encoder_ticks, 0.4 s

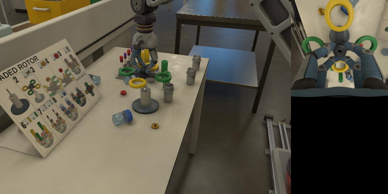R joints 28 40 76 0 65 -26, 874 -309 186, 0 0 -100, 100 -3 0, 19, tips 19 -16 146, 18 18 146, -18 4 145, -18 -2 144. Torso joints 385. Base. Camera 595 547 601, 26 -81 -52, -95 -31 0
2365,2503,2907,2047,2783,1751,19,19,-16,146,18,18,146,-18,4,145,-18,-2,144,385,0,0,2048

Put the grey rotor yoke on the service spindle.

2367,2506,2904,2043,2781,1753,4,18,5,136,18,-13,131,-18,-23,128,-18,22,128,385,0,0,2048
